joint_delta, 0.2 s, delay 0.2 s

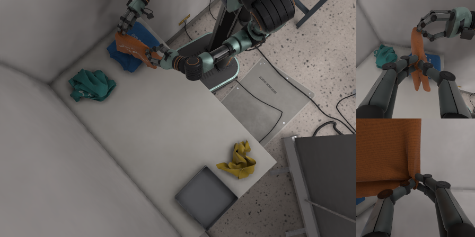R joints -29 -6 118 71 -31 -79, 461 -110 274, 88 46 -14, 12 6 99, 0, tips 0 -7 144, 12 6 147, -12 7 146. L joints -20 -8 126 49 -76 21, 404 34 277, 45 -77 -46, -88 -47 -7, 0, tips 0 11 145, 12 -3 146, -12 -4 147. Torso joints 888. Base. Camera 497 437 1322, -5 -9 -99, -87 49 0

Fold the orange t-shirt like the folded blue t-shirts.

R478540515558520484500t500526484i500476486m500478488 L473439526456473463500t500472484i500522487m500523487 B547522623
